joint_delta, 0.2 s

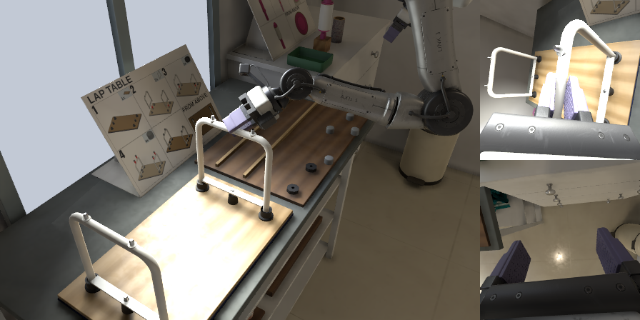R joints -56 41 14 137 -152 56 15, 201 -378 220, 42 6 -91, 14 -99 0, 94. L joints -29 3 34 126 -8 -49 148, 265 530 246, 56 64 -53, 3 -65 -76, 15. Torso joints 542. Base. Camera -226 1188 760, 46 -65 -60, -81 -58 1

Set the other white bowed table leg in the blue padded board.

R501499498500498500500500 L501497499492497511501485 B500500500
